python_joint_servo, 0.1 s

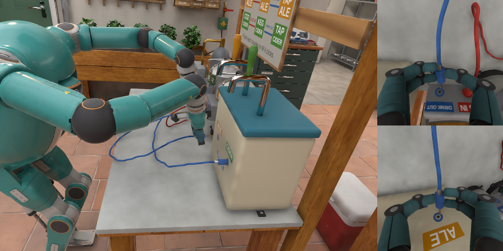R joints 95 57 -62 85 90 -72 -48, 618 -125 886, 19 31 -93, -13 95 29, 11, tips 0 -15 129, 12 13 130, -12 13 130. L joints 109 42 -77 81 82 -82 -24, 606 65 885, 21 1 -98, -4 100 0, 10, tips 0 15 129, 12 -12 130, -12 -12 130. Torso joints 411. Base. Camera 505 -872 1359, 8 87 -49, 100 -5 8
right.servo_j([1.657, 0.987, -1.087, 1.477, 1.567, -1.257, -0.837])
right.gripper.move(0.011)
right.move_thumb(0.000, -0.015, 0.129)
right.move_index(0.012, 0.013, 0.130)
right.move_middle(-0.012, 0.013, 0.130)
left.servo_j([1.898, 0.742, -1.337, 1.413, 1.427, -1.438, -0.427])
left.gripper.move(0.010)
left.move_thumb(0.000, 0.015, 0.129)
left.move_index(0.012, -0.012, 0.130)
left.move_middle(-0.012, -0.012, 0.130)
torso.move(0.411)
base.move(0.000, 0.000, 0.000)

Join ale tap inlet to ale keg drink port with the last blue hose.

right.servo_j([1.654, 0.983, -1.089, 1.470, 1.561, -1.250, -0.842])
right.gripper.move(0.000)
right.move_thumb(0.000, -0.004, 0.123)
right.move_index(0.012, 0.002, 0.124)
right.move_middle(-0.012, 0.003, 0.126)
left.servo_j([1.893, 0.740, -1.338, 1.405, 1.423, -1.432, -0.433])
left.gripper.move(0.000)
left.move_thumb(0.000, 0.003, 0.122)
left.move_index(0.012, -0.003, 0.124)
left.move_middle(-0.012, -0.001, 0.124)
